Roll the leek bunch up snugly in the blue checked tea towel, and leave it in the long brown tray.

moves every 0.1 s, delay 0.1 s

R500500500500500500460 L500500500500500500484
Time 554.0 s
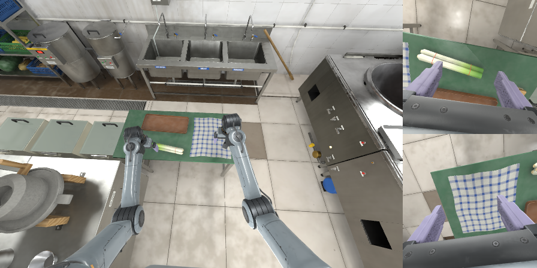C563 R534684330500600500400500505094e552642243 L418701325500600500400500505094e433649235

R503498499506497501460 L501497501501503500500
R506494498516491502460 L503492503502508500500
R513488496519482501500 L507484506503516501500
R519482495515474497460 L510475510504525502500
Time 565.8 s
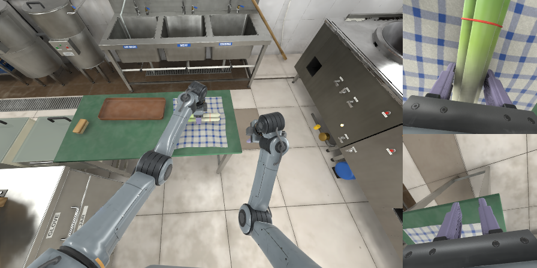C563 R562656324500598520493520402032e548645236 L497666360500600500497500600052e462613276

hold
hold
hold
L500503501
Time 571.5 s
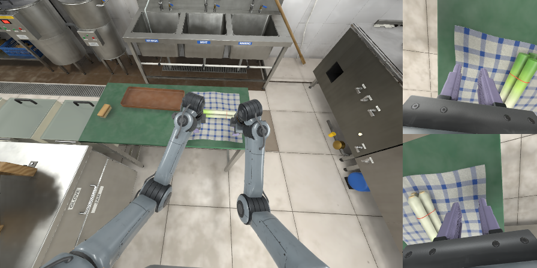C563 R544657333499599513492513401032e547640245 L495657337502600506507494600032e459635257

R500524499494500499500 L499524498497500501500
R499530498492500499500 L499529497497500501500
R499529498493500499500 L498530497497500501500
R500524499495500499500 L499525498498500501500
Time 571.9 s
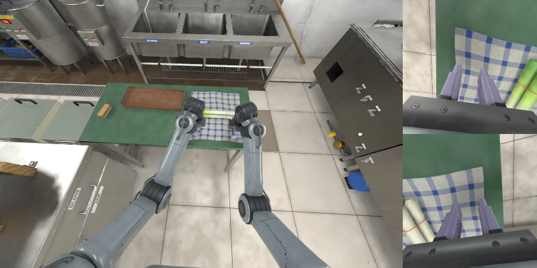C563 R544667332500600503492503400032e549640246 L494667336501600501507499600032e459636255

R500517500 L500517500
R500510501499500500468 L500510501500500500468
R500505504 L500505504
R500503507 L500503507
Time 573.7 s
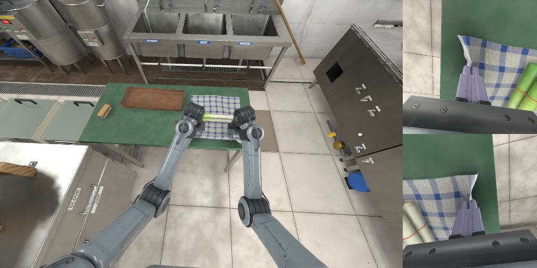C563 R543665324499600509492509401002e546645237 L493665328501600505507495600002e457641248

R498483468510500501500e501515462 L498483468509500496500
R498482469509500501500 L498483468510500496500
R498482472508500501500 L498482471509500496500
R499481487507500501500 L499481488507500498500
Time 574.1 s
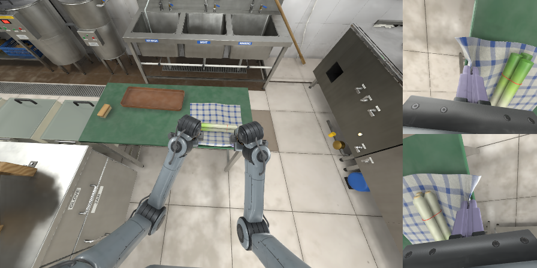C563 R542658312498598522492522403002e546650221 L493658315507598517506482598002e451648235

R501479506507500500500 L500480507506500499500
R502478527505500499500 L502478527505500501500
R503480538503500498500 L503480538503500503500
R503486542500500497500 L503486542501499504500
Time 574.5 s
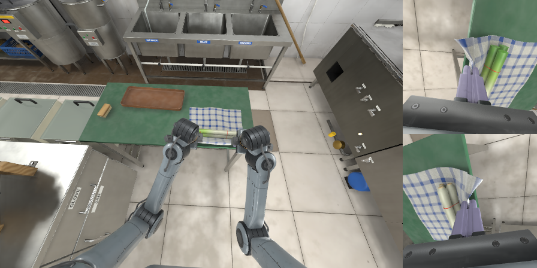C563 R543649317498595530492530405002e547648229 L493649320507597525507474596002e452645243

R503494541498501497500 L503493541499499504500
R503502539497501498500 L503501539500500503500
R503508538497500499500 L503508537
R503514533 L502515533
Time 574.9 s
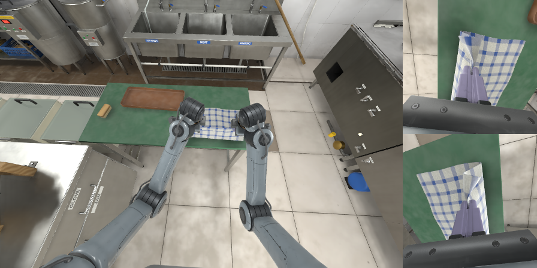C563 R544647334502596526492526404002e550641245 L494647338501597525507475597002e455637256

R502519528 L502519528
R501524520 L501524520
R501526514 L501526514
R501526507 L500526507
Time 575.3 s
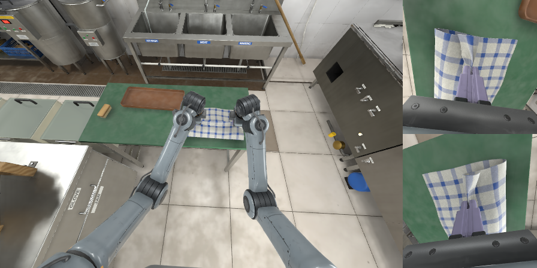C563 R545658346502597525493526404002e554638250 L495658350501597525507475597002e455634260

R500524502 L500524502
R500520499 L500520499
R500515499500500500524 L500515499501500500524
R500508504 L500509504
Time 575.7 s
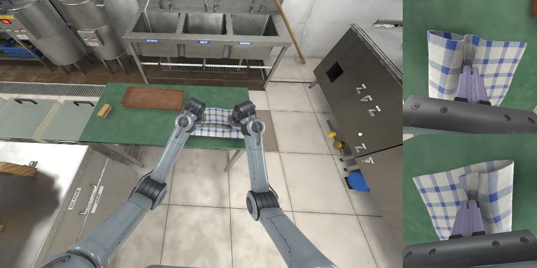C563 R545666347502597526493526404002e556640248 L495666350502597526507474596002e454635258

R500503508 L500504507
R501501506 L500502505
L500501502
R500500499
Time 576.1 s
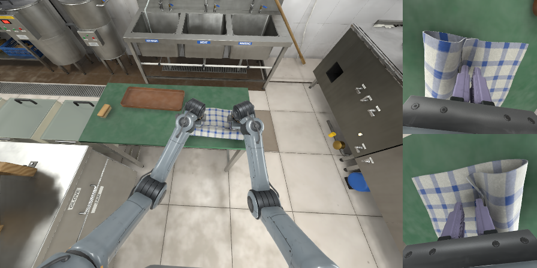C563 R545667349502597526493526404026e557639249 L495667352502597526507474596023e454634259

hold
hold
hold
hold
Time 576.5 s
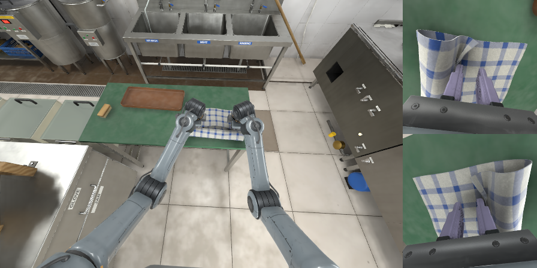C563 R545667349502597526493526404026e557639249 L495667352502597526507474596026e454634259

hold
hold
hold
R500498503 L500498503
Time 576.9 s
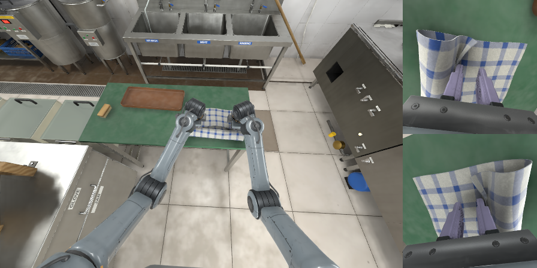C563 R545667349502597526493526404026e557639249 L495667353502597526507474596026e454634259

R500494507500500500504 L500494506500500500504
R500487509 L501487509
R501479508500500500524 L501482508500500500540
R503475502 L501476504501500499540
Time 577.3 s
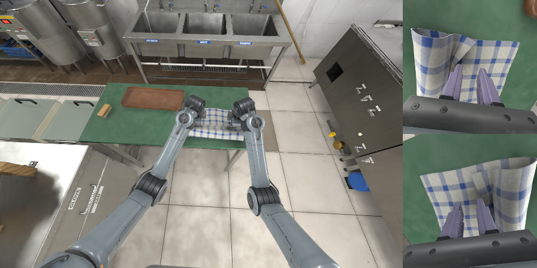C563 R546660352502597526493526404037e556636253 L496661356502596526507474596050e456631262

R508473496 L503473499503501498540
R521480488 L508475495510503496537
R534488483 L513479493517505494500
R542494478 L516482490522506492500
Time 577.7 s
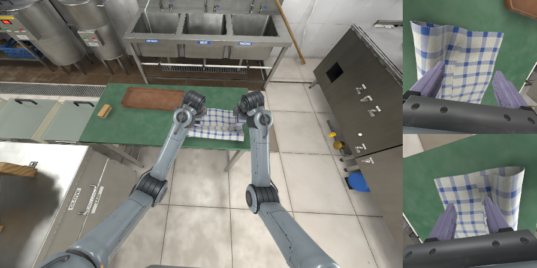C563 R554653348502597526493526404050e555637252 L499651354509591540509459591094e454635258

R545494477 L518484490525507490500
R546495477 L518488491526507490500e471523469
R546495478 L519492491527507490500e463519472
R546494478 L520497489527507490500e457513477
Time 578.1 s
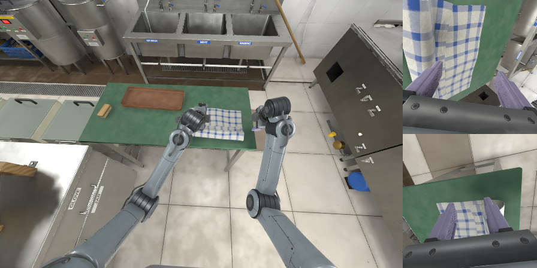C563 R577650336502597526493526404050e556640247 L508645349528563572508423563094e441644246

R544495479 L518500488525507490500e459508481
R536496483 L514500490520506491500
R526497488 L510500493515505494500
R514498494 L506500497508502497500
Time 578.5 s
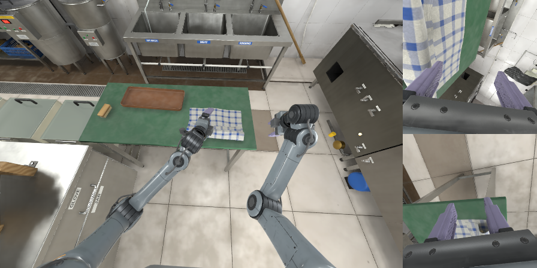C563 R590648330502597526493526404050e557641246 L513645346540539583504409541094e429647240

hold
hold
hold
L500509497500502500500
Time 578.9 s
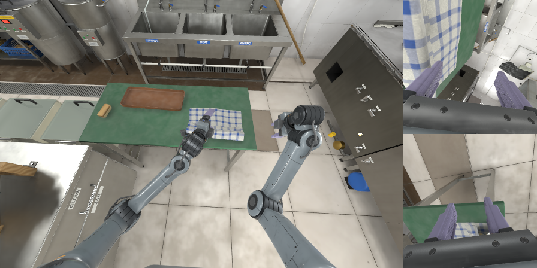C563 R591648329502597526493526404050e558641246 L514645345540537584503408539094e428647239

L500517495500504500500
L500513500
L500507507
L501507519
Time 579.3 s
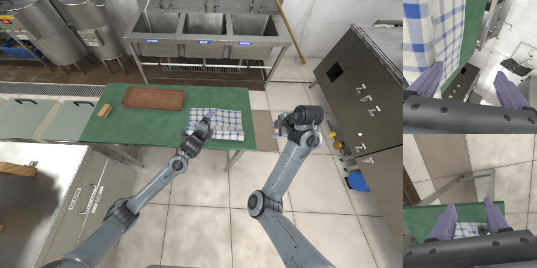C563 R591648329502597526493526404050e558641246 L514648346544536582504408539092e427647238

L502508529
L503511534
L503513534
R500500498 L503513532
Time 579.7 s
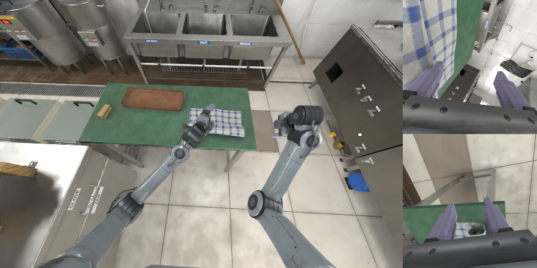C563 R591648330502597526493526404050e558641246 L515650360543537582504408539093e432644247

L503508528
L501497513
L499487495
L497484481
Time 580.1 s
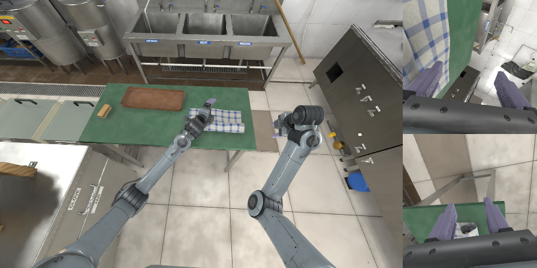C563 R591648329502597526493526404050e558641246 L516647365543537582504408539094e435641252

L497488478
L499493486
hold
hold
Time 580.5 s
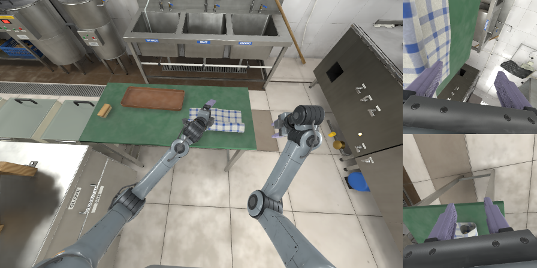C563 R591648329502597526493526404050e558641246 L515645360543537582504408539094e432643249

hold
hold
hold
L499500497
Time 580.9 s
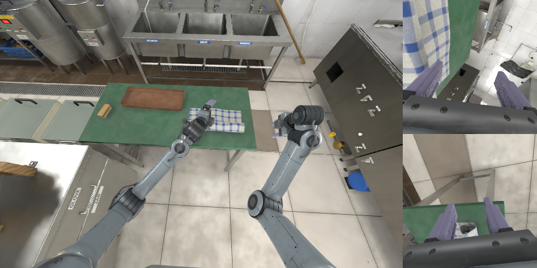C563 R591648329502597526493526404050e558641246 L516645360543537582504408539094e432643249

L499502494500499500500
L499510492
L499517492
L500512499
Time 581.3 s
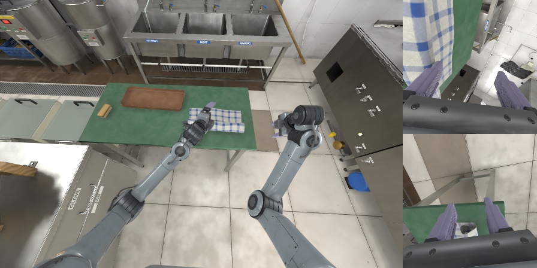C563 R591648329502597526493526404050e558641246 L515648357543536583503408538091e431644246

L501509506
L502509517
L502510527
L503513533
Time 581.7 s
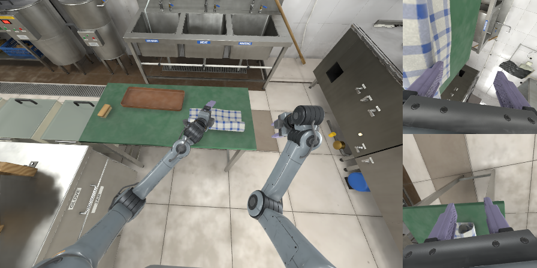C563 R591648329502597526493526404050e558641246 L516648364543536583503408538091e434642251

L503515533
L503514531
L503508527
L501496513
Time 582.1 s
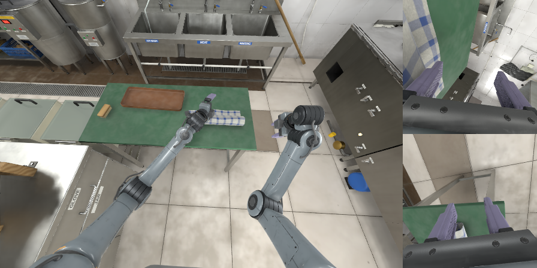C563 R591648329502597526493526404050e558641246 L517651379542537583504408539094e440635260

L500486496e500502497
L498486482
L498493476
L498504481
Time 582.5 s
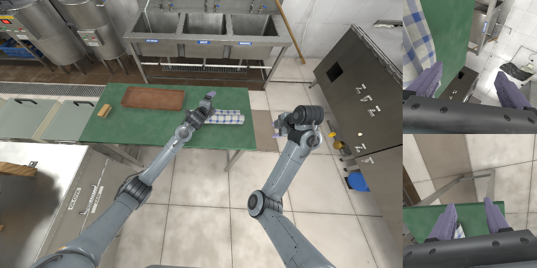C563 R591648329502597526493526404050e558641246 L517647373542537582504408540094e438638257

L499512490
L500509500
L501507507
L502507518
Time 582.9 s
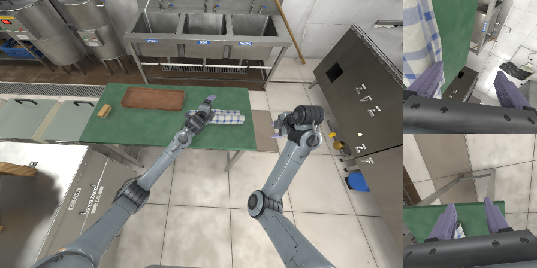C563 R591648329502597526493526404050e558641246 L517649372542537583504408539092e438639256

L503507528
L504509534
L504513534
L505513532
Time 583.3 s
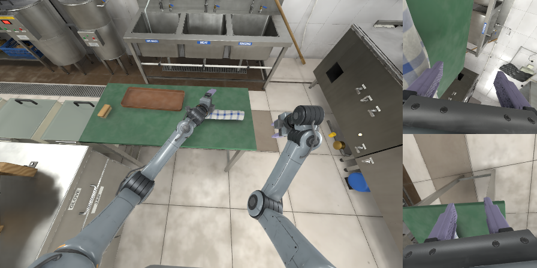C563 R591648330502597526493526404050e558641246 L518651388542537583504408539093e444631265

L504508528
L502495513
L499486496499500500492
L488489489493497501500
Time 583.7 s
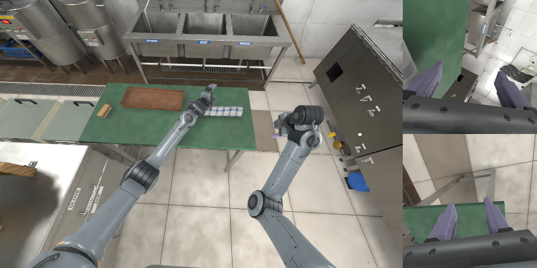C563 R591648329502597526493526404050e558641246 L518648391542539582504409541094e447626270

L478497488486494503500
L471499487481492504500
L467500485477491505500
L465500483475490505500
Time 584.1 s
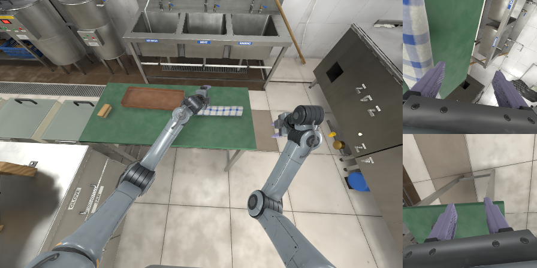C563 R591648329502597526493526404050e558641246 L506648386531561573503423563086e444627269

L464500482475490505500
L464503482476491505500
L465506482475491505500
L465509481475490505500
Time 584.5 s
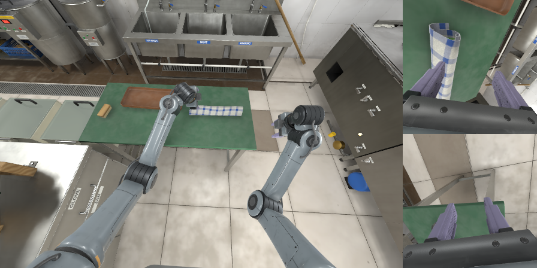C563 R591648329502597526493526404050e558641246 L490649378516585550497450587086e449624272

L466510480475490505500
L466511479475490505500
L467511479475491505500
L471509481478492505500
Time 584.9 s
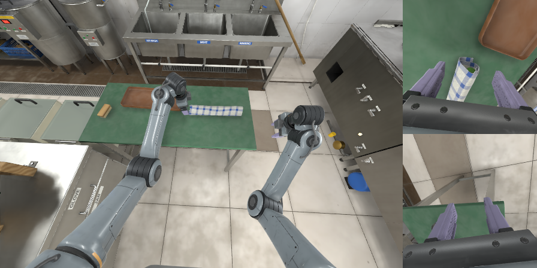C563 R591648329502597526493526404050e558641246 L475654369505598517485484598086e452617276

L476507485482493504500
L486504491489496503500
hold
hold
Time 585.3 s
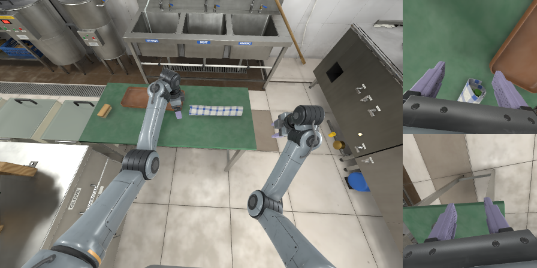C563 R591648329502597526493526404050e558641246 L468655365500600500479500598086e451613279

hold
hold
hold
B501500496
B505500483
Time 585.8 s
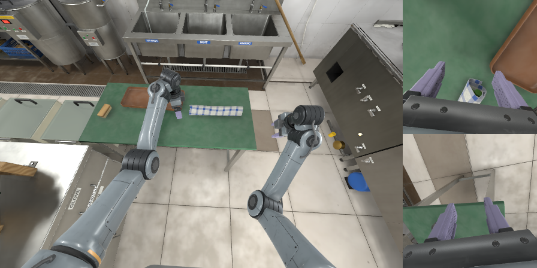C563 R591648329502597526493526404050e558641246 L468655365500600500479500598086e451613279

B509501465
B513501450
B516500441
B517500438
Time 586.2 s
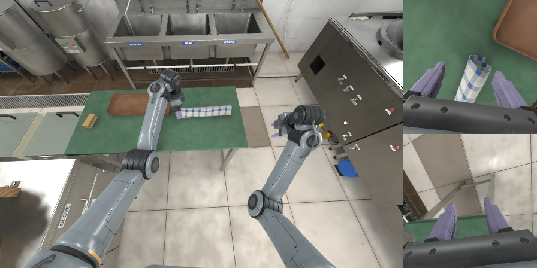C563 R591648329502597526493526404050e558641246 L468655365500600500479500598086e451613279

B515501440
B513501449
B509501463
B504500481
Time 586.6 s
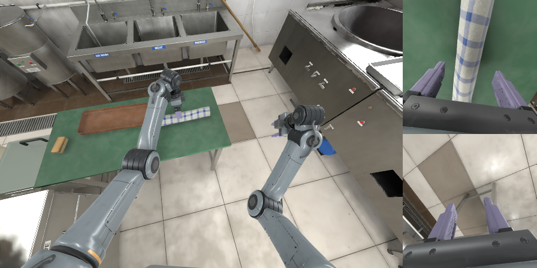C563 R591648329502597526493526404050e557641246 L468655365500600500479500598086e451613279

hold
hold
hold
hold
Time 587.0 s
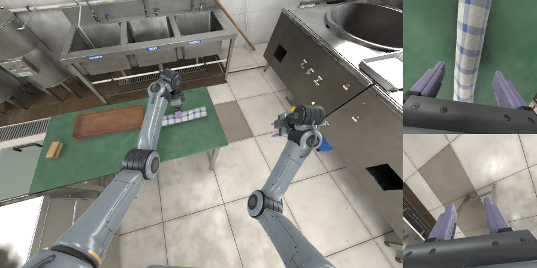C563 R591648329502597526493526404050e558641246 L468655365500600500479500598086e451613279

hold
hold
hold
L500507499500499500496
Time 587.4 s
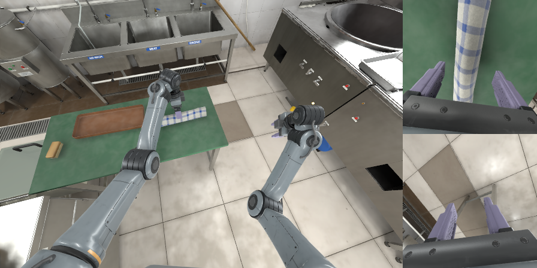C563 R591648329502597526493526404050e558641246 L468656365500600500479500598086e451613279

L500514499500498500500
L500523497500497500500
L500529496500497500500
L500529496500497500500
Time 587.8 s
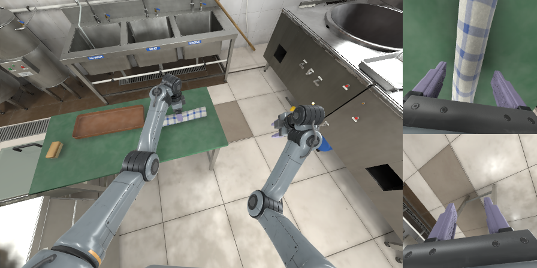C563 R591648329502597526493526404050e558641246 L468666364500600499475501597082e450616278

L501525498501497500500
L501517499
L500509500
L500504500
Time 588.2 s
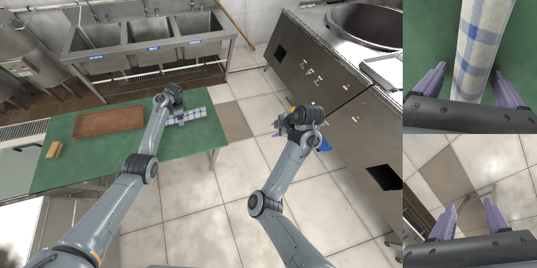C563 R591648329502597526493526404050e558641246 L469673364500600500473500596082e448618277

hold
hold
L500500500500500500468
hold
hold
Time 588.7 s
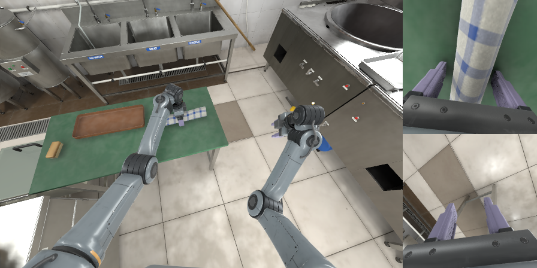C563 R591648329502597526493526404050e558641246 L469673364500600500473500596082e448618276

hold
hold
hold
hold
L500500500499500500492
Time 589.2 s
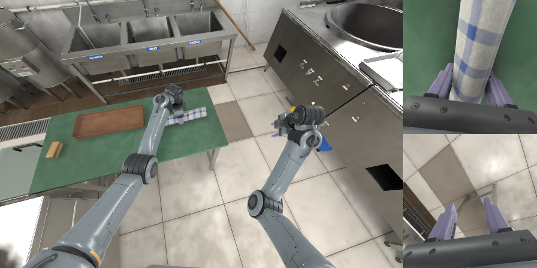C563 R591648329502597526493526404050e558641246 L469673364500600500473499596055e448618276

hold
hold
L499498500
L498494500
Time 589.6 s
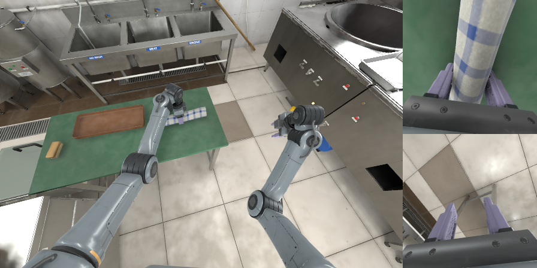C563 R591648329502597526493526404050e558641246 L468673364500600500473500596055e448617277

L493486500
L488478501501500500504
L482471501
L476469501
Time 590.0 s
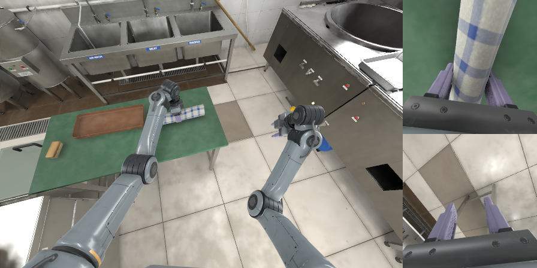C563 R591648329502597526493526404050e558641246 L464664363500600500473500596055e448618276

L468474501
L460482501499501500500
L451491501
L445496501500501500500
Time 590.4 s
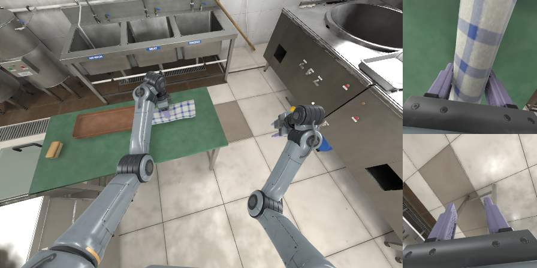C563 R591648329502597526493526404050e558641246 L447657364500600500474500597055e442618277

L442498500500501500500
L442499501500502501500
L442499501
L441498501500501500500
